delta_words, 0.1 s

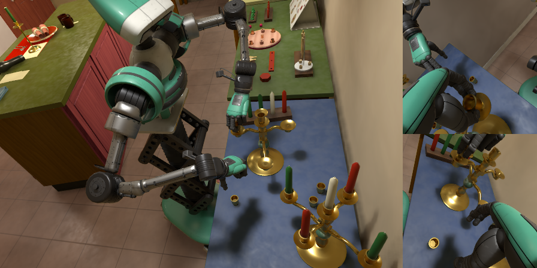R -67 814 576, 0 100 0, 66 0 76, 70, tips 15 4 125, 24 89 126, 6 89 125, -10 40 66, -21 39 59. L -29 773 797, -1 100 3, 48 -2 87, 23, tips 15 -28 124, 23 -66 125, 6 -66 125, -10 -42 57, -22 -42 51. Base. Camera 1022, -15 70 70, 98 22 0

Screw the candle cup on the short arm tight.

R right 0t500500500i500500500m500500500r500500500l499500499 L left 1 cw 29 close 15t501489497i499505499m500505499r500500500l500500500
